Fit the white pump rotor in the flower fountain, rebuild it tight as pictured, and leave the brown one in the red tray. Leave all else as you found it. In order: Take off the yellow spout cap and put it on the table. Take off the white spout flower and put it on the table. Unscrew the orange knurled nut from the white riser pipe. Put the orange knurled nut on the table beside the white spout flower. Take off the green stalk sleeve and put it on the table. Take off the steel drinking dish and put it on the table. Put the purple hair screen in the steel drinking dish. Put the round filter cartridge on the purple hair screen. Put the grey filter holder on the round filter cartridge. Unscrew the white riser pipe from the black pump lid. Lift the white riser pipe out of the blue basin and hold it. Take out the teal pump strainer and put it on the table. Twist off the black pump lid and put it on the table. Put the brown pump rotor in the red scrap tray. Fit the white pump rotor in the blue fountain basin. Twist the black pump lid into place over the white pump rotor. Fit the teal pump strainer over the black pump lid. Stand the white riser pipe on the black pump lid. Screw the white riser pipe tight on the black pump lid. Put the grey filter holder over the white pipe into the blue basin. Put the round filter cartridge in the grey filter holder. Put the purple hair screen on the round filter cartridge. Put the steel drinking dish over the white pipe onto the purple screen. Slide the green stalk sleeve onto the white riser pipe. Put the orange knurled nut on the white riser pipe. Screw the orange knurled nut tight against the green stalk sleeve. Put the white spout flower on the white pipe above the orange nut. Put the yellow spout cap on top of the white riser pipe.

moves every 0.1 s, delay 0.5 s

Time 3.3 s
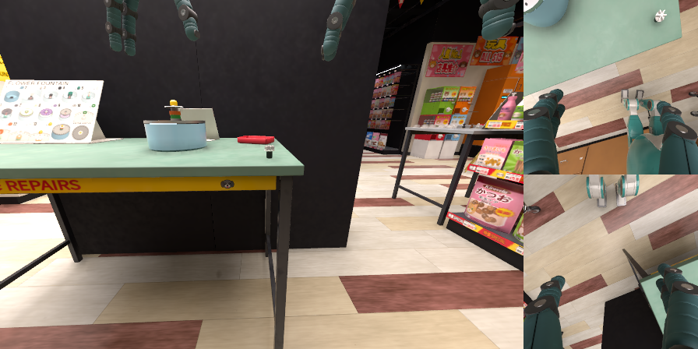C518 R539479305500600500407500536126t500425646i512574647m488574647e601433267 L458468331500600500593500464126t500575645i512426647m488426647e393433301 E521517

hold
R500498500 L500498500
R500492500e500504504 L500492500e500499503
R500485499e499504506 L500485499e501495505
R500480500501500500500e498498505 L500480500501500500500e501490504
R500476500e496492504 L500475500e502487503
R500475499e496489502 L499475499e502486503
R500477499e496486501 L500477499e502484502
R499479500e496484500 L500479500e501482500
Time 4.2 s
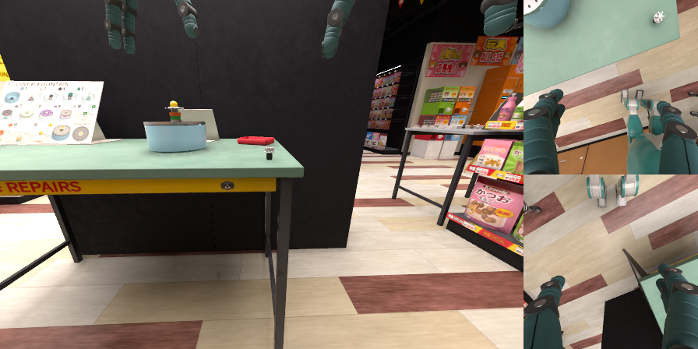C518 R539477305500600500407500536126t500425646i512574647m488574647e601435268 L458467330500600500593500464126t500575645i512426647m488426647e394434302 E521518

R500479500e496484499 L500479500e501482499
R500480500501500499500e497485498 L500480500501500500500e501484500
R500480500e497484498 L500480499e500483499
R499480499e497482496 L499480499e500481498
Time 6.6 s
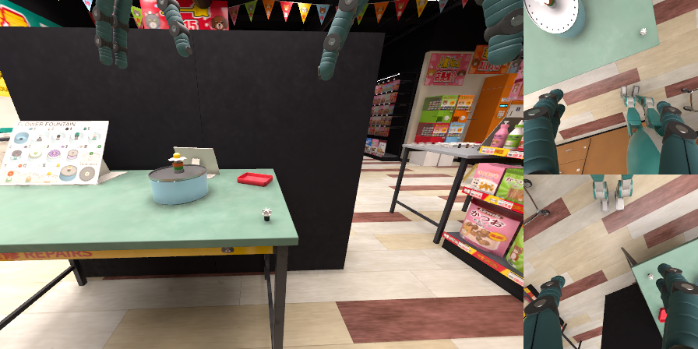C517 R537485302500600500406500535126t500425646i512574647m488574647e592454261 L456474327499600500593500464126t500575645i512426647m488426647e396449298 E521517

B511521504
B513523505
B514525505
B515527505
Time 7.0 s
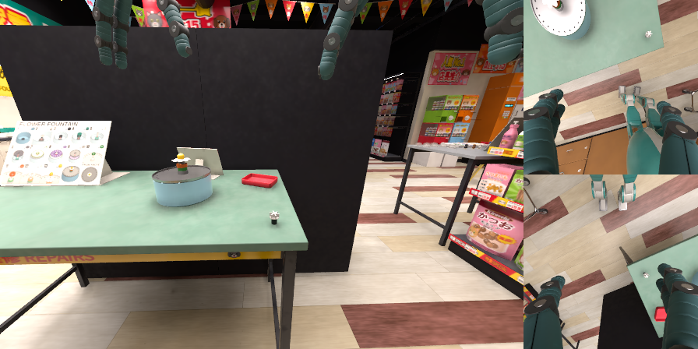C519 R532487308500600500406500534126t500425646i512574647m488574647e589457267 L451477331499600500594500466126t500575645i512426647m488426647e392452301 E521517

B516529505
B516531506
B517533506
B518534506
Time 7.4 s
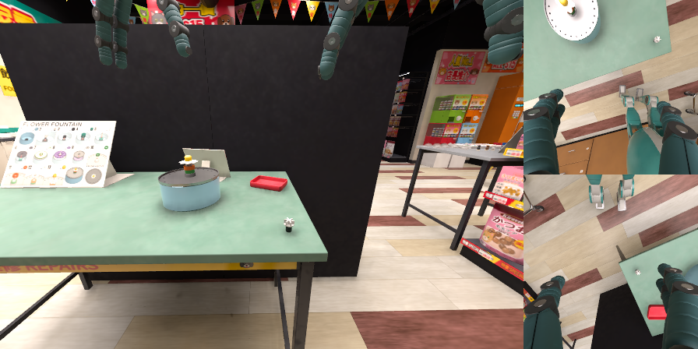C518 R539482305500600500406500535126t500425646i512574647m488574647e596451262 L459472329499600500594500465126t500575645i512426647m488426647e399446299 E521517

B519535507
B519536507
B520537507
B520538507
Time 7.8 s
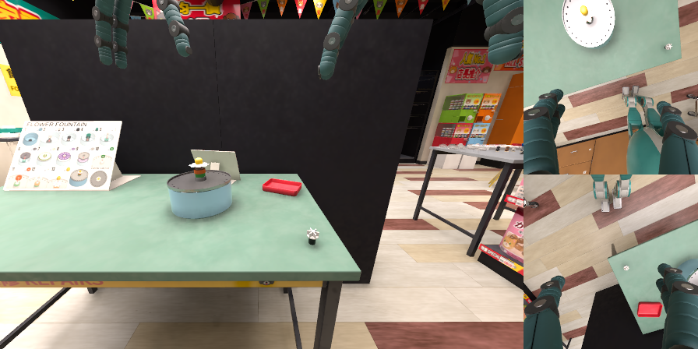C517 R536487305500600500407500536126t500425646i512574647m488574647e592456261 L455477330499600500593500464126t500575645i512426647m488426647e396451300 E521517

B521539508
B521539508
B521539507
B521539507
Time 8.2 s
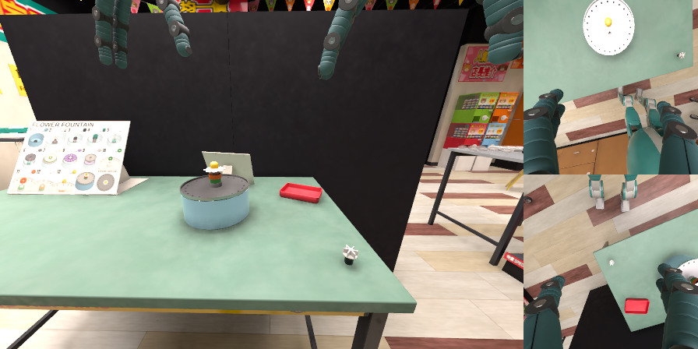C518 R533488300500600500407500536126t500425646i512574647m488574647e590457256 L453478325499600500593500464126t500575645i512426647m488426647e394452296 E521517

B521539507
B521539508
B521538508
B520538507
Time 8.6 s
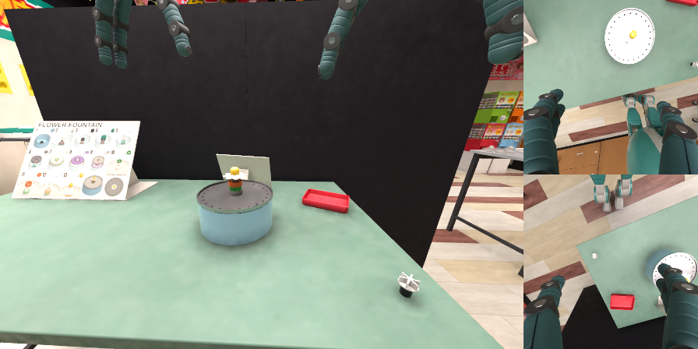C517 R535485304500600500406500535126t500425646i512574647m488574647e592454261 L454475329500600500593500464126t500575645i512426647m488426647e395449299 E521517

B519537507
B519536507
B519534506
B518533506
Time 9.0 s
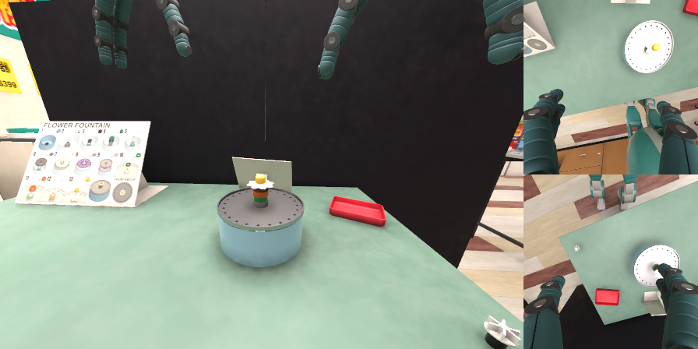C518 R535485304500600500406500535126t500425646i512574647m488574647e592454261 L454475328500600500594500465126t500575645i512426647m488426647e396450298 E521517

B517532506
B516530506
B515528506
B514527505
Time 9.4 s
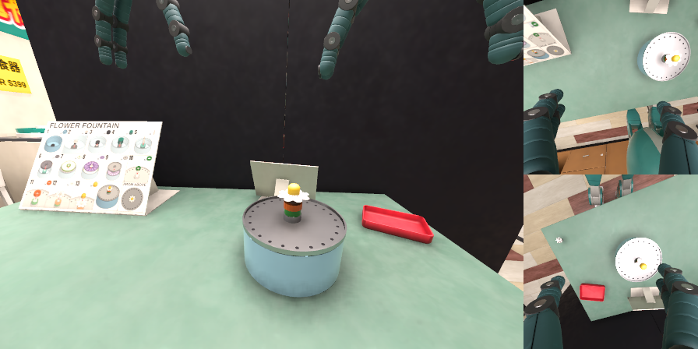C517 R534485303500600500407500536126t500425646i512574647m488574647e591454260 L454475329500600500593500464126t500575645i512426647m488426647e394449299 E521517

B513525504
B512522504
B511520504
B510518504
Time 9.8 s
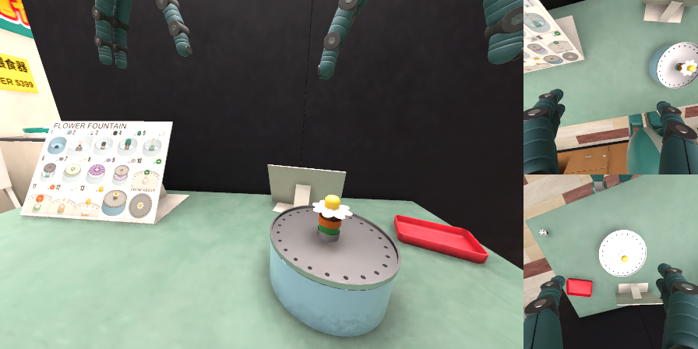C518 R532483302500600500407500536126t500425646i512574647m488574647e589453259 L452473327500600500593500464126t500575645i512426647m488426647e393448298 E521517

B509515503
B507513502
B505511502
B504508502
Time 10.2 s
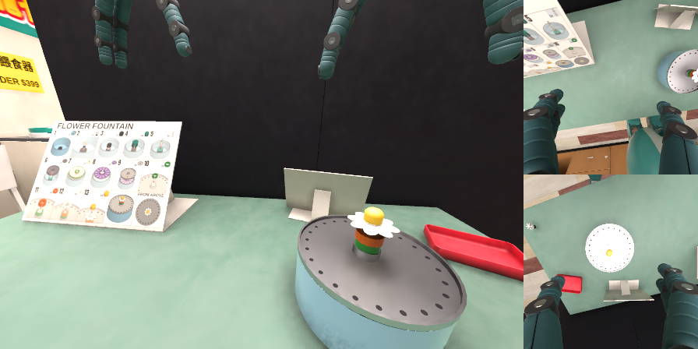C518 R536482300500600500407500536126t500425646i512574647m488574647e592451257 L455472325500600500593500464126t500575645i512426647m488426647e396447295 E521517

B503505501
hold
hold
hold
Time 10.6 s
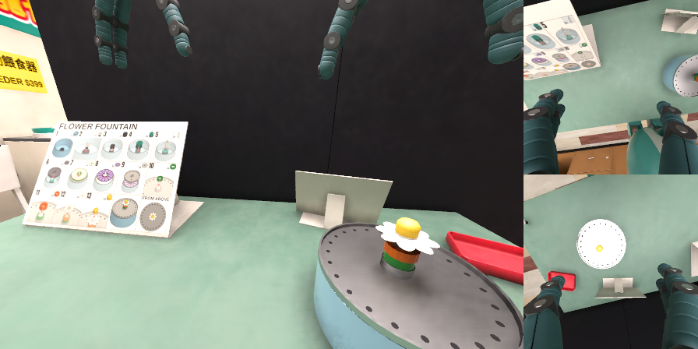C517 R536484302500600499407500537126t500425646i512574647m488574647e591453259 L456474329500600500593500462126t500575645i512426647m488426647e395448301 E521517

hold
hold
hold
hold
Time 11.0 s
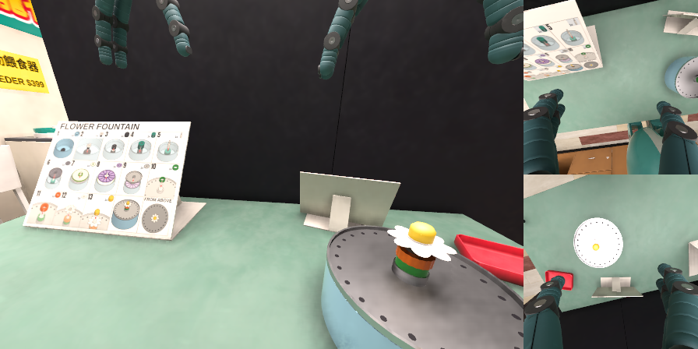C517 R537485303500600500406500535126t500425646i512574647m488574647e593454262 L456475327500600500594500465126t500575645i512426647m488426647e396449298 E521517

hold
E497501
E479508
E449520
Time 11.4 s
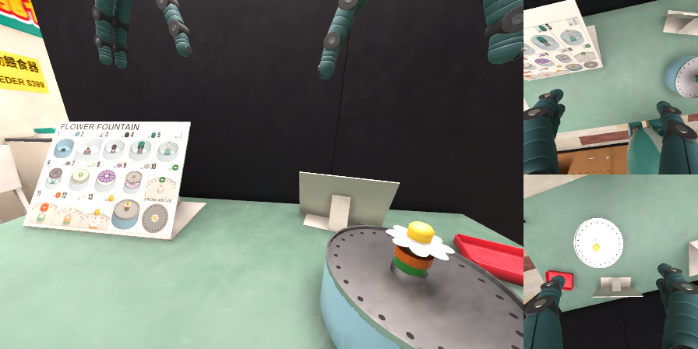C517 R537485303500600500406500535126t500425646i512574647m488574647e593454262 L456475327500600500594500465126t500575645i512426647m488426647e396449298 E521517

E419532
E402539
E404539
E426530
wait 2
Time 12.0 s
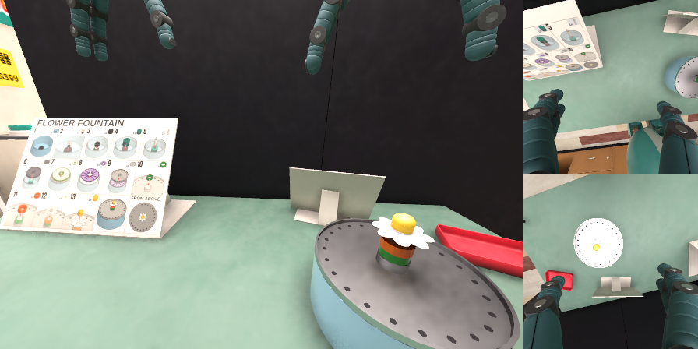C518 R533482302500600500405500531126t500425646i512574647m488574647e590452263 L451472324500600500595500468126t500575645i512426647m488426647e392447293 E516519

hold
hold
hold
hold
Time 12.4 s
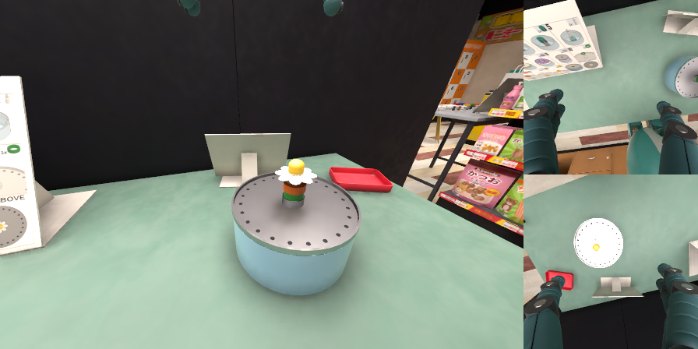C528 R505481312500600500400500492126t500425646i512574647m488574647e573450298 L422471300500600500600500508126t500575645i512426647m488426647e379445248 E493529

hold
R501501500500497501500t500507500i500493500m500493500 L505502501t500492500i500508500m500508500
R501501500500494502500t500512500i500488500m500488500e507497499 L510504502t500488500i500512500m500512500e502497503
R503502501500492503500t500511500i500489500m500489500e511493498 L515505503t500489500i500511500m500511500e504493504
R505504501499490503500t500509499i500490499m500490499e515492498 L518506504t500491500i500511500m500511500e505492505
R508507501499488504500t500507500i500489500m500489500e519495498 L523509505t500493500i500511500m500511500e507491508
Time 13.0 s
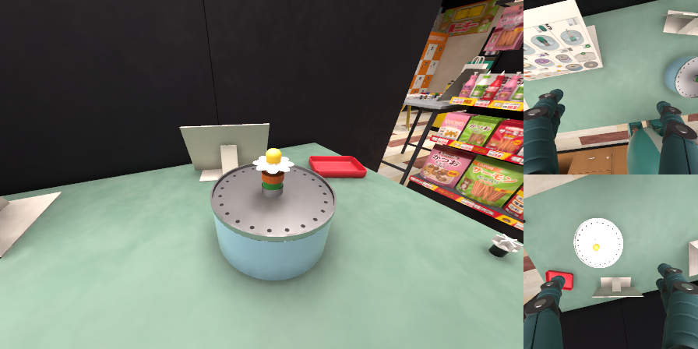C530 R489479308500600500402500481126t500425646i512574647m488574647e558448302 L408469288500600499598500518126t500575645i512426647m488426647e371443231 E489530

R509509501500486505500t500506500i500489500m500489500e522497497 L527510506t500494500i500511500m500511500e508490511
R512510501501485506500t500506500i500488500m500488500e525499496 L529509507t500494500i500511500m500511500e510493514
R514513501500483506500t500507500i500489500m500489500e526508498 L530511506t500494500i500511500m500511500
R516514502501482506500t500507500i500489500m500489500e526514498 L530511506t500493500i500511500m500511500
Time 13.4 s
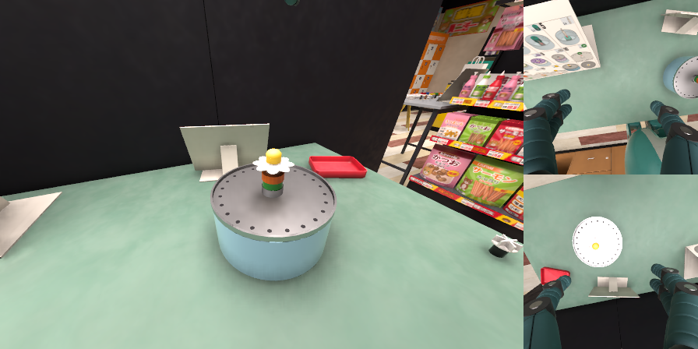C530 R490479308498600500404498474110t500436646i512563647m488563647e561447302 L412470288500600499598500518110t500564646i512437647m488437647e372442233 E489530

R516515503501481507500t500508500i500488500m500488500e527517497 L530512507t500492500i500511500m500511500
R516514503502481507500t500508500i500488500m500488500 L530510507t500491500i500512500m500512500
R517516502502482506500t500509500i500488500m500488500 L530512506t500491500i500512500m500512500
R516515502503483507500t500509500i500489500m500489500 L530511506t500491500i500512500m500512500
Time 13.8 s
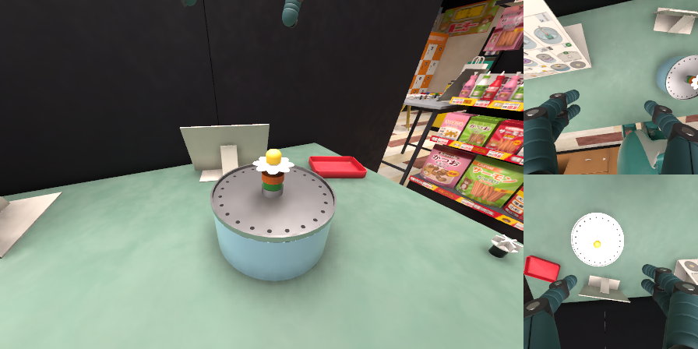C530 R494483309491600498412491454090t500444646i512550647m488550647e570445300 L423475291499600499598501518090t500556646i512450647m488450647e376438238 E489530

R516516502503483507500t500509500i500495500m500495500 L530512507t500491500i500506500m500506500
R516515502503483507500t500512500i500495500m500495500e523519491 L530512507t500489500i500505500m500505500
R516515502504483507500t500512500e522519490 L529512506t500488500
R516516502504483506500t500503499i500495499m500495499 L529512506501500499500t500497499i500504499m500504499
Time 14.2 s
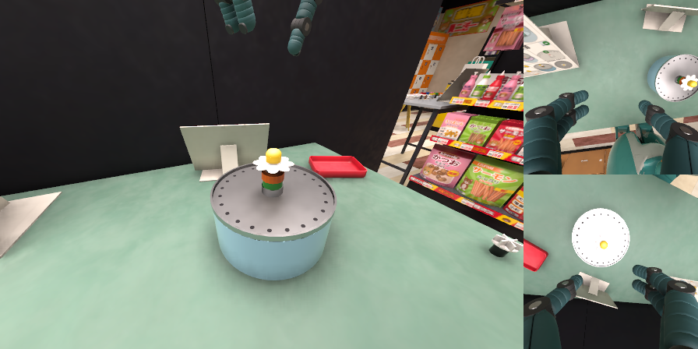C530 R501490310482598496430484431067t500453646i512537647m488537647e582452299 L436480294499600499598501519068t500547646i512463647m488463647e381439247 E489530

R516517502504483506500t500512496i500489497m500489497 L530512507t500488496i500511497m500511497
R515516501505483507500t500504499i500498499m500498499 L530512507t500496499i500503499m500503499e521502517
R515516502506483508500t500511498i500495499m500495499 L530512506t500488497i500506498m500506498e522501516
R515516502506483508500t500498502i500506502m500506502 L529512506t500501501i500495501m500495501
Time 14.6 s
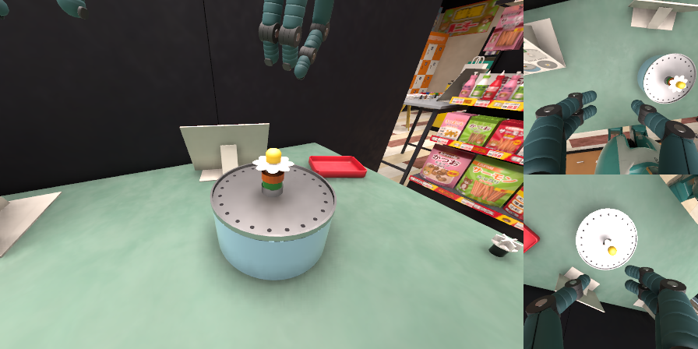C530 R508496311472596494452481414047t500464646i512528647m488528647e593460295 L450485297499600499598501519047t500536646i512473647m488473647e389441257 E489530

R515516502507483508500 L529512506
R513517502507484507500i500505501m500505501 L529513506t500504502
R510515501507485507500 L529513507t500502501i500497501m500497501
R507513501506488506500 L529513507
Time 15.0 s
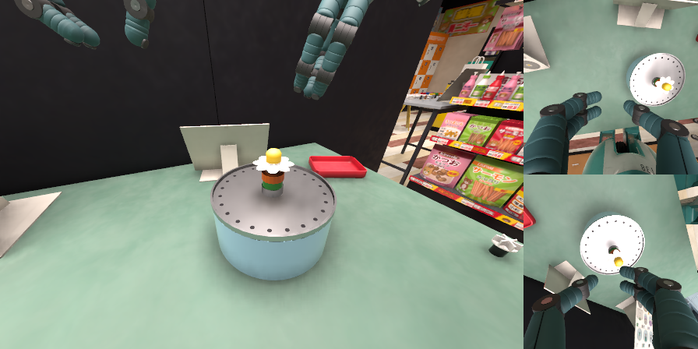C530 R514504311464593493478484404027t500475644i512520645m488520645e603467290 L463490300500600500598500519028t500525644i512480645m488480645e398443264 E489530

R504513500504491504500 L530513506
R502513500 L529514506
R500514500 L528514506
R499514500500500500500 L526514506
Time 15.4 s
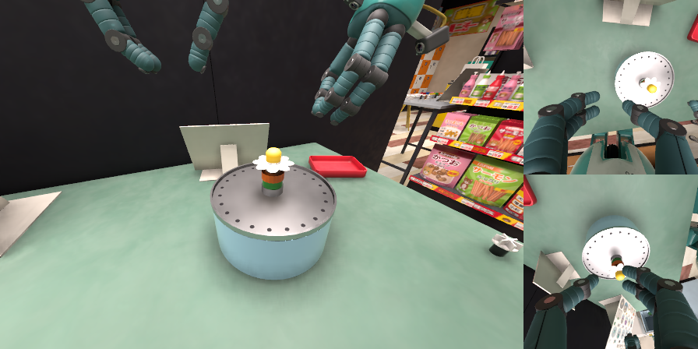C530 R521511312455589491505493400034t500474645i512524647m488524647e612472283 L476496302499600500598501519032t500525645i512476646m488476646e408445271 E489530

R500513500 L523513505
R500512500 L519513504500499499500
R500510500e500501499 L515513503
R500507500 L508511502
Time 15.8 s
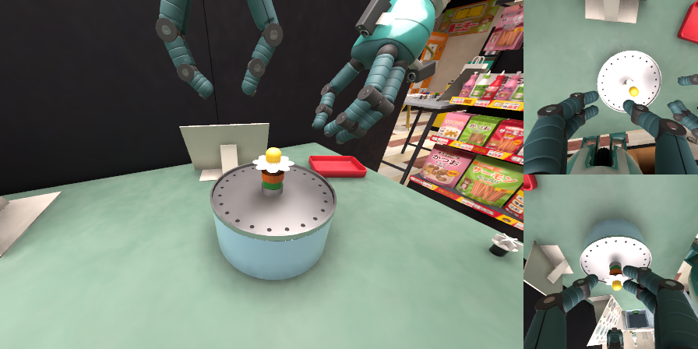C530 R523516312451587490519500402035t500473646i512525647m488525647e615475280 L489502305499600500598501519034t500526645i512475647m488475647e420448277 E489530

R500504501 L502508500
R500504500 L500505500
L500501500
hold
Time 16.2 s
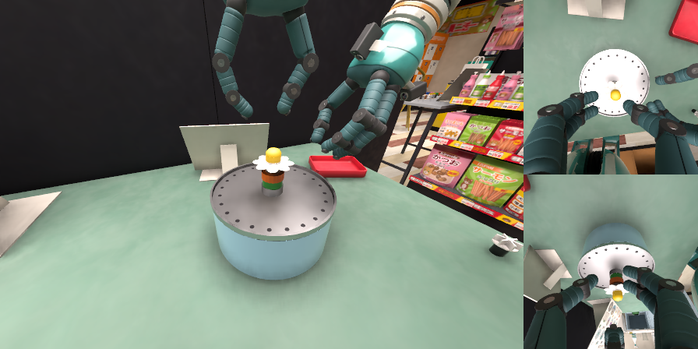C530 R522522312451587490519500402035t500473646i512525647m488525647e615478280 L500508308500600500598500519034t500526645i512475647m488475647e430451280 E489530

hold
R495502496 L501505496t500496500i500504500m500504500
R490505492 L502511492i500505500m500505500
R488508492 L501515493t500498500i500501500m500501500
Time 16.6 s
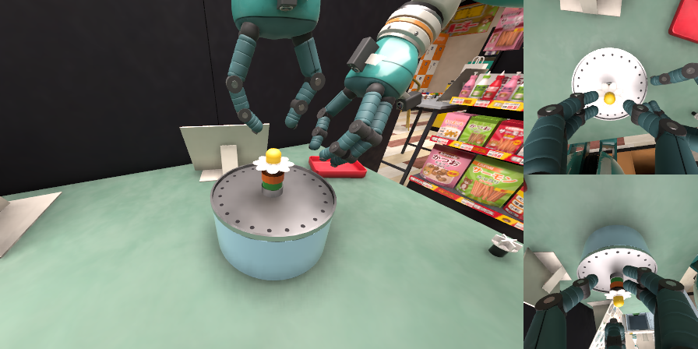C530 R522525312451587490519500402035t500473646i512525647m488525647e615479279 L502512308500600500598500520034t500526645i512475647m488475647e432453280 E489530

R489509493 L500515496t500493498i500506498m500506498
R493512494 L500514498t500498500i500502500m500502500
R496514497 L500511500t500494499i500505499m500505499
R498513499 L500506500t500489497i500509498m500509498
R500509500 L500502500t500502501i500499501m500499501
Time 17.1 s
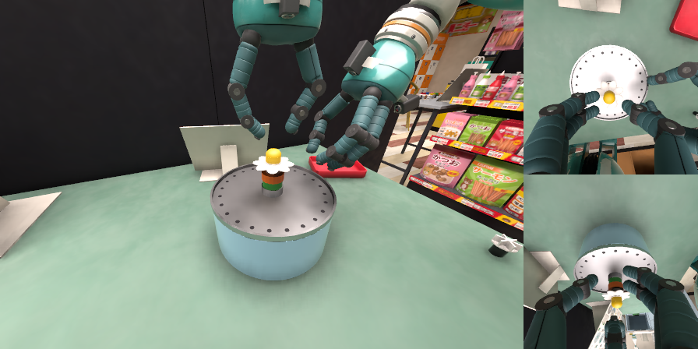C530 R520526310451587490519500402035t500473646i512525647m488525647e614480280 L502514306500600500598500519029t500523645i512478647m488478647e432454280 E489530

R501507500
R500506500 Lt500508503
R500504500 Lt500504501
Lt500501500
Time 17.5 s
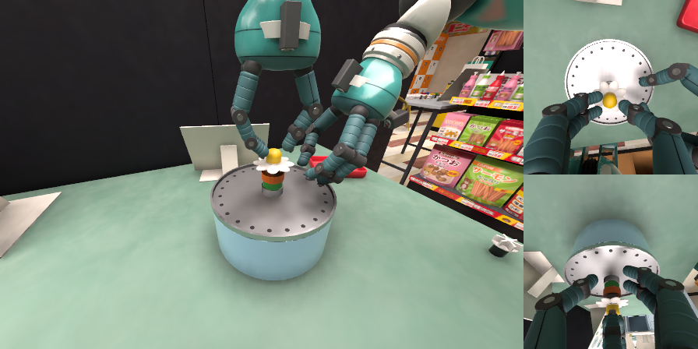C530 R517531308451587490519500402035t500473646i512525647m488525647e612483281 L502520305500600500598500519021t500519645i512481646m488481646e431458280 E489530

hold
hold
R500501500i500501500
R500503500
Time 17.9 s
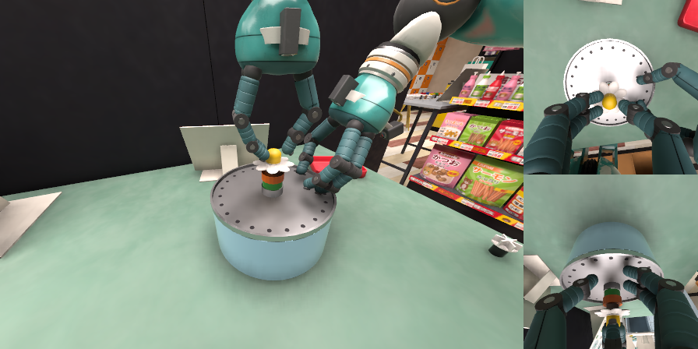C530 R517535308451587490519500402035t500473646i512525647m488525647e612485280 L502520305500600500598500519022t500520645i512481647m488481647e431458280 E489530

R500505500
R500500500i500501501
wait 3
Ri500501501
hold
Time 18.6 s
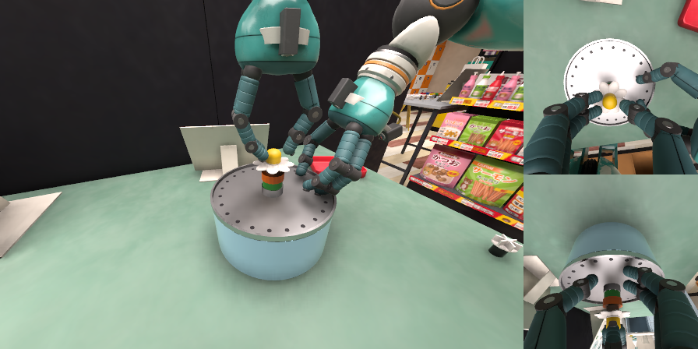C530 R517535308451587490519500402035t500473646i512525646m488525647e612485280 L502520305500600500598500519023t500521645i512481647m488481647e431458280 E489530

hold
L500502500
L500504500
L500505500
L500504500
L500504500
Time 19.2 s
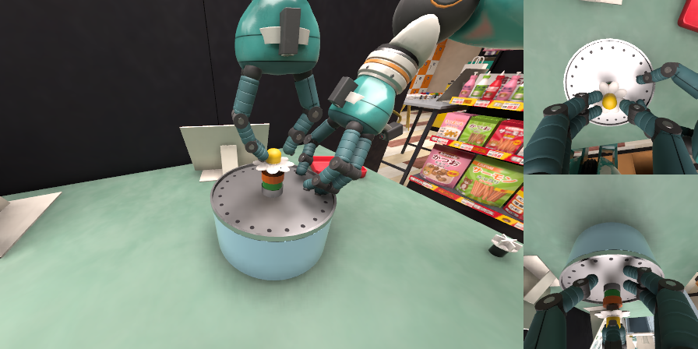C530 R517535308451587490519500402035t500473646i512525647m488525647e612485280 L502520305500600500598500519023t500521645i512481647m488481647e431458280 E489530

L500505500
R500500500 L500500500
hold
Ri500502500
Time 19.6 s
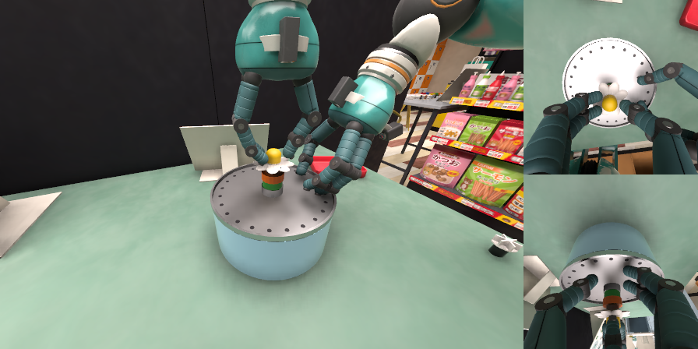C530 R517535308451587490519500402035t500473646i512525647m488525647e612485280 L502522305500600500598500519023t500521645i512481647m488481647e431459280 E489530

hold
Li500499500
hold
hold
L500500501
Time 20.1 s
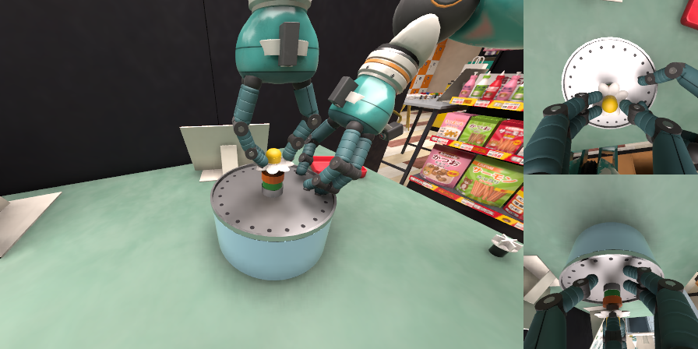C530 R517535308451587490519500402035t500473646i512526647m488525647e612485280 L502523305500600500598500519024t500521645i512480647m488480647e431459280 E489530

L500498501t500499500i500501500m500501500
Ri500500499 Lt500495500i500506500m500506500
Ri500499500
Lt500495500i500506500m500506500
Lt500500501i500506500m500501500
Lt500501500i500506500
Lt500492497i500506498m500507497
Lt500480491i500513494m500516494
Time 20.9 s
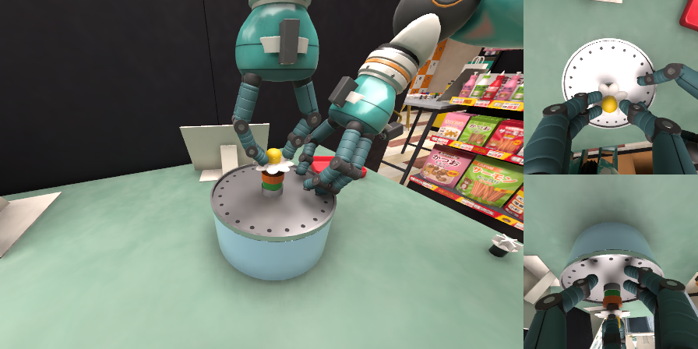C530 R517535308451587490519500402035t500473646i512527647m488525647e612485280 L502522305500600500598500519021t500520645i512481647m488482647e431459280 E489530

Lt500476489i500516492m500519492
Lt500478489
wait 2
R500503500
R500506500 L500499499i500516493m500519492
